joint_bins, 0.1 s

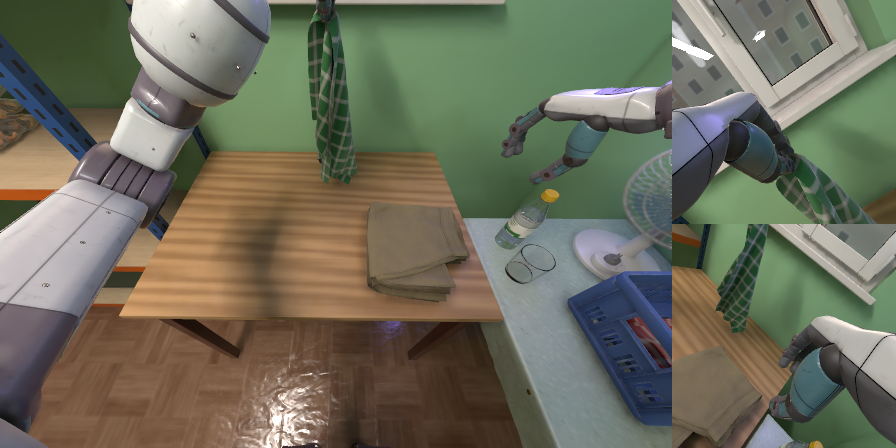R joints 95 92 -59 132 77 -53 27, 588 -361 1105, 17 6 -98, 93 33 18, 50, tips 21 23 153, 30 93 155, 6 94 155. L joints 97 20 -40 103 21 -88 39, 868 22 1280, 50 -5 -86, -86 10 -51, 0, tips 22 -45 154, 30 -65 155, 9 -64 155. Torso joints 438. Base. Head 0 52. Camera 211 0 1386, 62 0 -78, 0 -100 0

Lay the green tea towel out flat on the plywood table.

127 128 127 128 127 129 128 108 128 128 128 128 128 128 128 128 128 129 130 131 130 130 129 127 0 128 128 128 128 128 128 128 128 128 129 128 128 128 128 128
